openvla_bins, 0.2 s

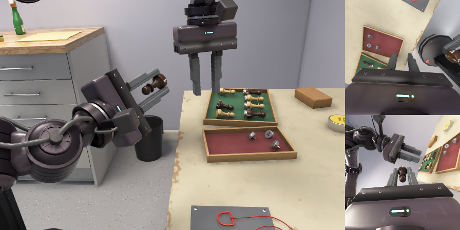R -28 -55 487, 60 -49 63, 47 86 22, 26. L 67 -55 551, 7 93 35, -97 15 -19, 29. Camera 350, -5 -90 -43

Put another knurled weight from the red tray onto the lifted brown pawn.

128 128 128 87 161 84 0 149 137 139 129 69 88 66
